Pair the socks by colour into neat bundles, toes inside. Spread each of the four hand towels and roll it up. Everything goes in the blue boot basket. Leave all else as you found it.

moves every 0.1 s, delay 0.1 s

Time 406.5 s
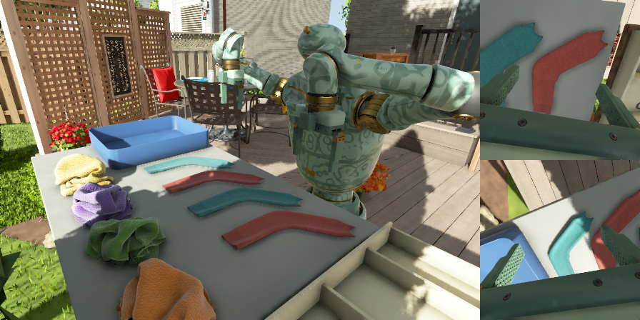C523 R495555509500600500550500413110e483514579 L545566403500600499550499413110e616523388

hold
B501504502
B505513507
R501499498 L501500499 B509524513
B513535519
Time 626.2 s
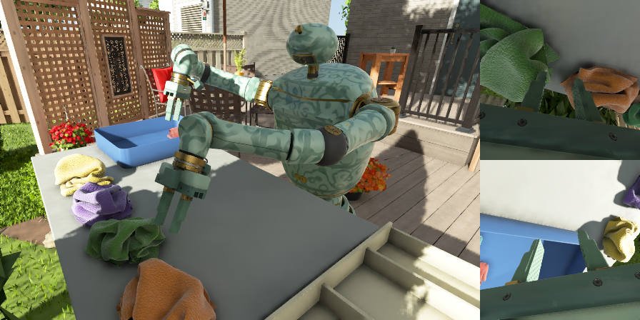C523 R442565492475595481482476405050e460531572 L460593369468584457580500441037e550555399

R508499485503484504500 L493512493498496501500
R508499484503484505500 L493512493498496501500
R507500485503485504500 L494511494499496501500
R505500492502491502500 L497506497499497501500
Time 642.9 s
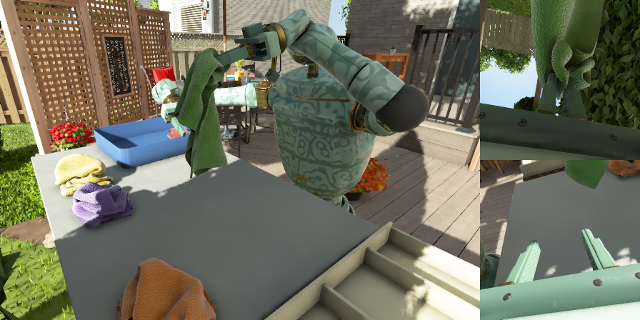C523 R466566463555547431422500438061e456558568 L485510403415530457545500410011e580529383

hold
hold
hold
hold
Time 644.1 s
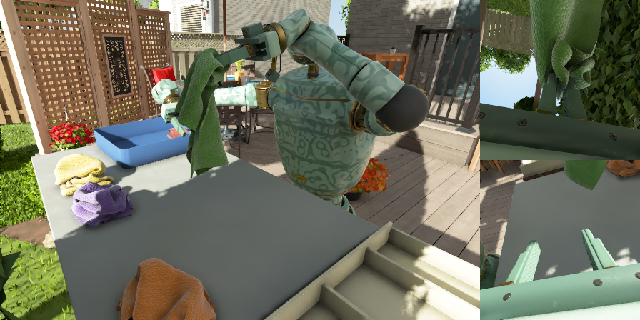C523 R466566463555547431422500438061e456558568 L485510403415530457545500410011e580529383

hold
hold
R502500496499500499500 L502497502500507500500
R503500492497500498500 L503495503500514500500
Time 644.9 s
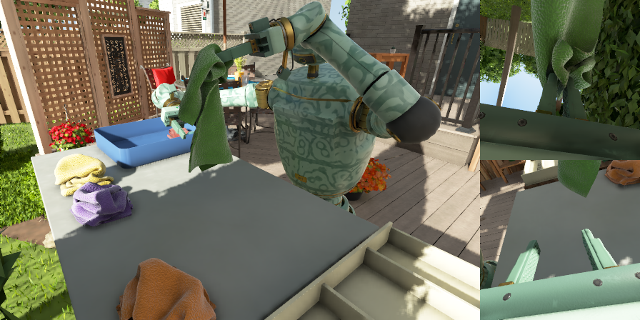C523 R467566458557540428422500437061e456562565 L487507404406531483518500402010e586535379

R502501490496500497500 L505494503500517500500
R502500491496500498500 L505494503500516500500
R503501491496500498500 L505495503500516500500
R503500491496501497500 L506495504500516500500
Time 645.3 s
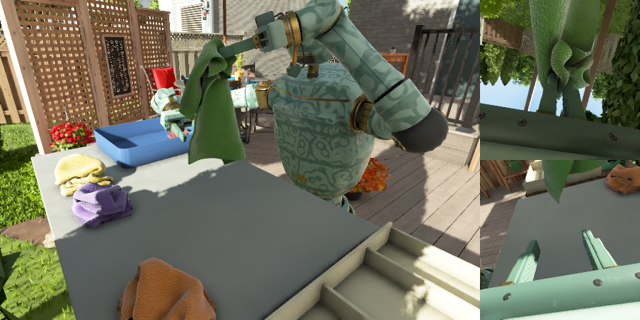C523 R468567454559533426422499437061e456565562 L489505405405531506493500400009e588539378

R503500491497501497500 L506494503500516500500
R503501491497500497500 L506494503500516500500
R503501491496500497500e500504494 L506494504500516500500
R502501491496500497500 L507494503499516500500
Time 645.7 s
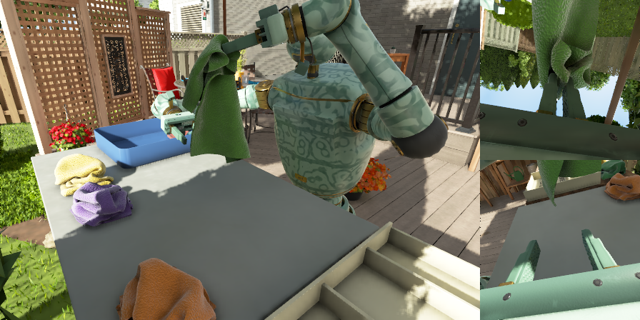C523 R469568450560527425422500438061e456567559 L492503406409531529470500405009e588541377

R503500491496500497500 L507494503499517500500
R502500491497500498500 L507495503500515500500
R501500495498500499500 L504497502500509500500
hold
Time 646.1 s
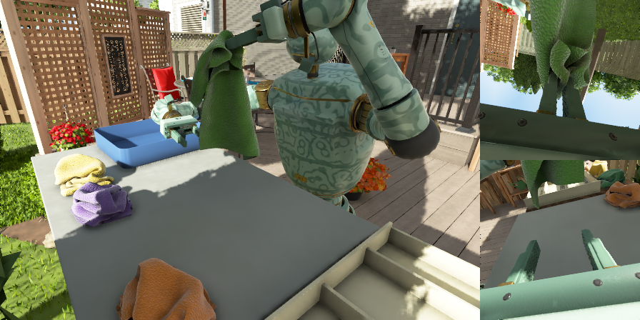C523 R469568446561521424422500438061e456570556 L494501407417531546451500413009e585541378

L501498501
hold
hold
hold
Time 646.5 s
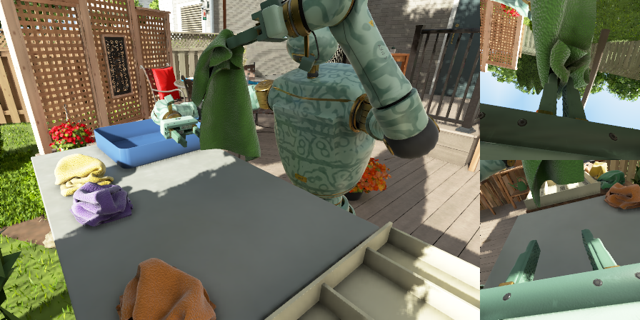C523 R469568446561521424422500438061e456570556 L494501407417531546451500413009e585541378

hold
L501499501
hold
hold
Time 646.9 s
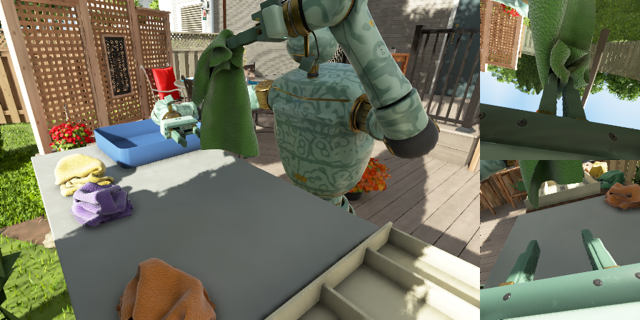C523 R469568446561521424422500438061e456570556 L494501407417531546451500413009e585541378

L501499501501501500500
hold
hold
hold
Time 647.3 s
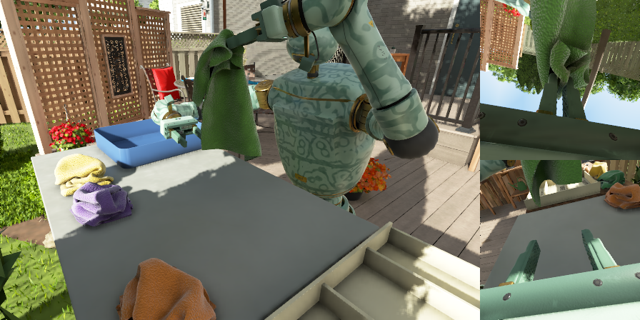C523 R469568446561521424422500438061e456570556 L494501407417531547451501413009e585541378

hold
hold
hold
hold
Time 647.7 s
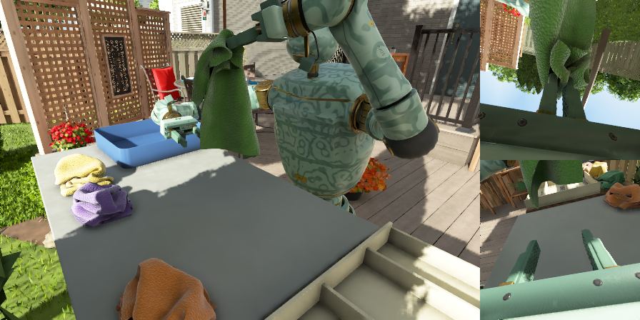C523 R469568446561521424422500438061e456570556 L494501407417531547451501413009e585541378

hold
hold
hold
hold
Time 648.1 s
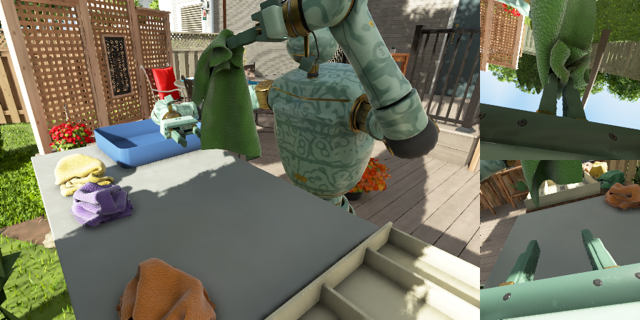C523 R469568446561521424422500438061e456570556 L494501407417531547451501413009e585541378

hold
hold
hold
hold
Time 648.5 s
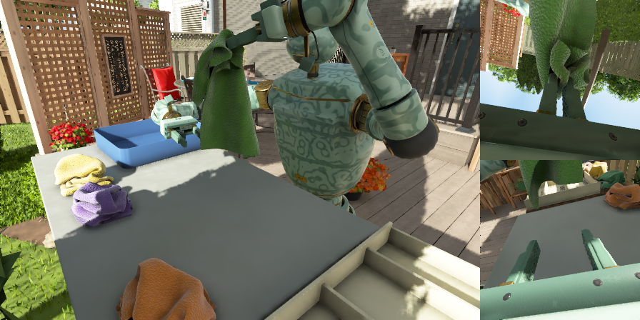C523 R469568446561521424422500438061e456570556 L494501407417531547451501413009e585541378

hold
hold
hold
hold
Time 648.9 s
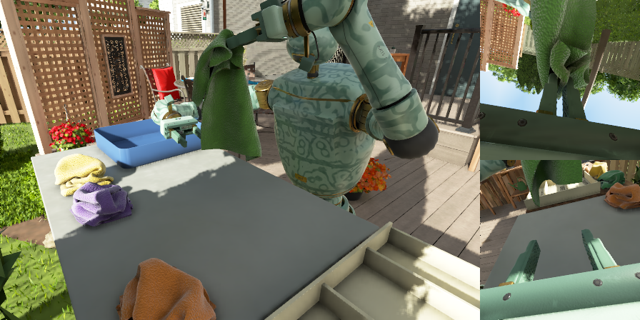C523 R469568446561521424422500438061e456570556 L494501407417531547451501413009e585541378

hold
hold
hold
hold
